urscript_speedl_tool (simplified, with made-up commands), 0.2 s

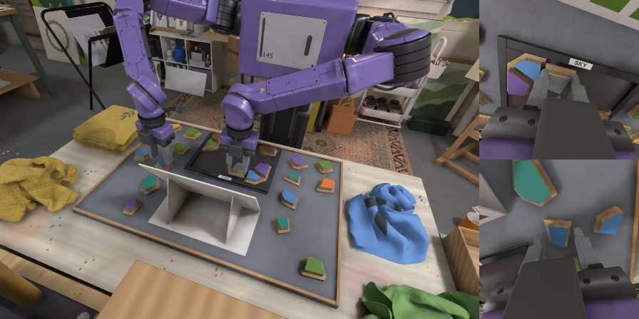R -218 492 547, 0 100 0, -88 0 47, 47. L 15 489 508, 0 100 0, -97 0 23, 33. Base. Camera 552, 3 67 74, 100 -4 0

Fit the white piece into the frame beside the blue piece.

right: speedl(in_tool([0.002, 0.001, 0.040, 0.00, 0.00, 0.00]), a=5)
right: rq_move(127)
left: speedl(in_tool([-0.002, 0.004, 0.039, 0.00, 0.00, 0.00]), a=5)
left: rq_move(173)
set_base([0.000, 0.000, 0.00])
